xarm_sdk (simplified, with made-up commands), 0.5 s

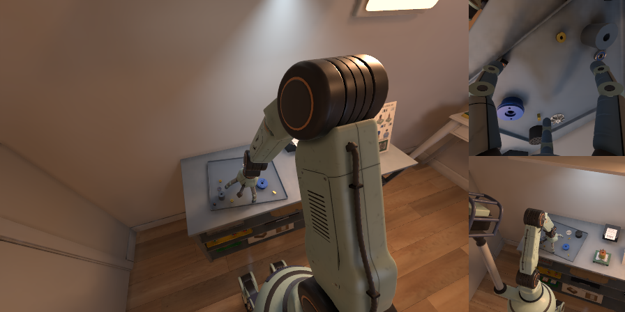R 418 25 851, 20 6 -98, 93 31 21, 142, tips 0 -82 146, 71 41 147, -71 41 146. Base. Camera 49 187 1515, 64 -20 -74, -30 -95 0
arm.set_servo_cartesian([417.7, 24.7, 850.8, 168.1, 0.5, 108.5])
arm.set_gripper_position(850)
arm.move_thumb(0.0, -82.4, 146.3)
arm.move_index(71.3, 41.2, 146.8)
arm.move_middle(-70.7, 40.8, 146.4)
base.move(0.0, 0.0, 0.0)

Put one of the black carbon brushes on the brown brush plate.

arm.set_servo_cartesian([417.4, 24.0, 844.9, 168.0, 0.5, 108.4])
arm.set_gripper_position(847)
arm.move_index(70.9, 40.8, 146.8)
base.move(-0.2, 0.0, 0.0)
